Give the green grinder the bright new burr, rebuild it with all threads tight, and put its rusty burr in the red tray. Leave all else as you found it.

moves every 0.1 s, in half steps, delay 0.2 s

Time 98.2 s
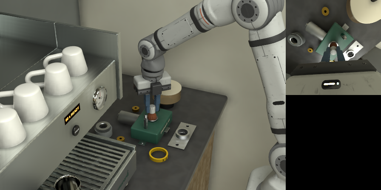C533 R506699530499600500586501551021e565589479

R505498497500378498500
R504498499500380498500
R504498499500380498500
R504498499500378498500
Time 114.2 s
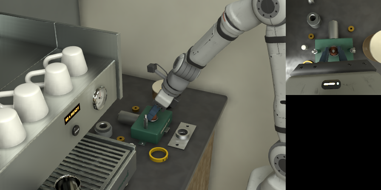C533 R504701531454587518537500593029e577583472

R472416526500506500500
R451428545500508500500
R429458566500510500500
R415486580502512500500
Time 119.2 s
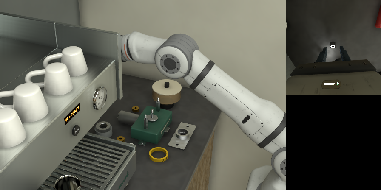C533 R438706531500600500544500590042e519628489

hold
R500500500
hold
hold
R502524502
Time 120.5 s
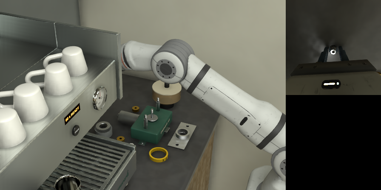C533 R439718531500600500544500590031e518632491

hold
hold
hold
R508482499
R524464500
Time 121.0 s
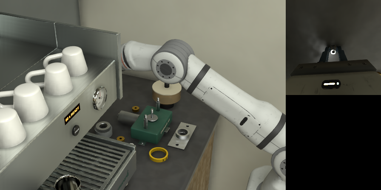C533 R439718531500600500544500590029e518632491

R559454499
R589456498
R609458499
R616460498
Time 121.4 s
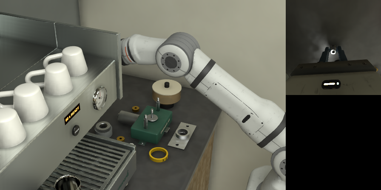C533 R447711531500600500544500590029e527618489

R616464498
R616464498
R616464498
R616464498
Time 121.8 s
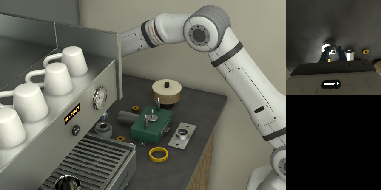C533 R472703530500600500544500590029e544601485

R614468497
R608472496
R583486499
R555500500
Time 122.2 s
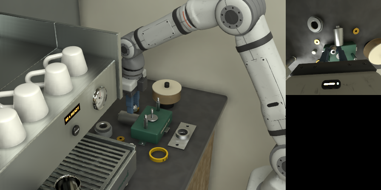C533 R496696530500600500544500590029e562590479

R526506502
R508502501
hold
hold
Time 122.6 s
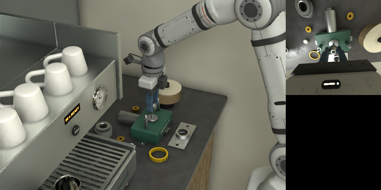C533 R506695530500600500545500590029e566588478

hold
R498502502
R496508501
R496524501
R498538500
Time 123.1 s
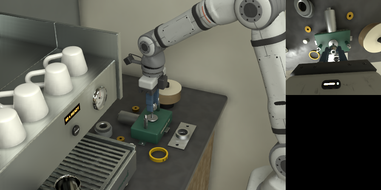C533 R506696530500600500544500590029e566588478

R500544500
R500540500
R498524500
R500508500
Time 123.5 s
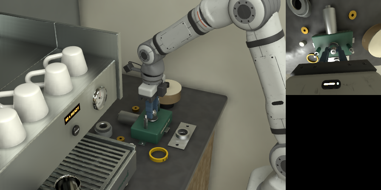C533 R506705530500600500544500590029e562590481

R500502500
hold
R500502500500500500513
hold
hold
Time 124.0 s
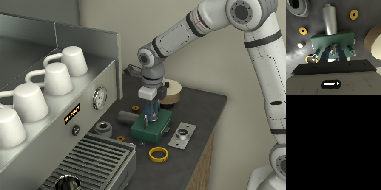C533 R506705530500600500544500590029e562591481

hold
R498498498
R500478500
R500454500500498500493
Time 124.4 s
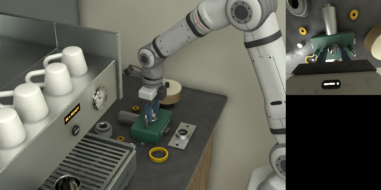C533 R506706530500600500544500590042e562591481

R495432491500488500500
R489424480500478500500
R478442462500466500494
R466474444500456500500
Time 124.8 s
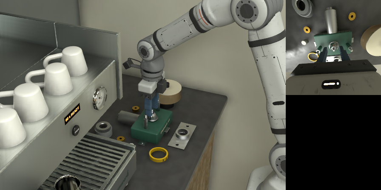C533 R505697529500600500541500591036e565588478

R454514428500448500500
R448542417498446500500
R450560417498448500500
R456564428500454500500
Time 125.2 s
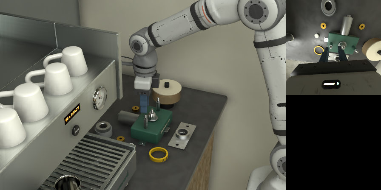C533 R497692516500600500506500600030e563587472

R471558453500464500500
R486544476500476500500
R495524491500488502500
R498508498500496502500
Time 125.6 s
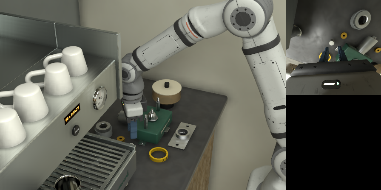C533 R489704503500600500477500597030e556590471

hold
hold
hold
R502498500
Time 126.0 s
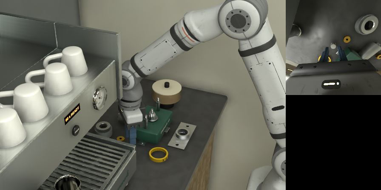C533 R488707502500600500472500596030e555591471

hold
hold
R500522498
R500544498
R500550500
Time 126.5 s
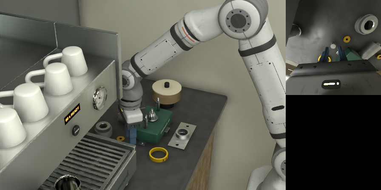C533 R489707502500600500472500596030e554591471

R498538500500500500481
R500522500
hold
hold
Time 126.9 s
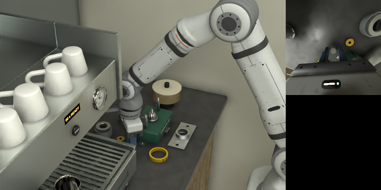C533 R488716502500600500472500596024e549594473

hold
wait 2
R502474500500460500500
R504442503500418500500
R508406513500400500500
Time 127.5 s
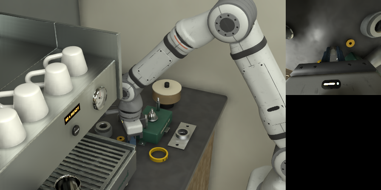C533 R489716502500600500469500595020e550593473

R518388529500396500500
R534398554500394498500
R551426579500392498500
R560464596498392500500
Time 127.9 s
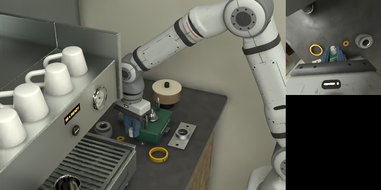C533 R491696506499600500413499549020e562587470

R563496601498394500500
R549520576500396500500
R527532545502406500500
R509524518502442498500
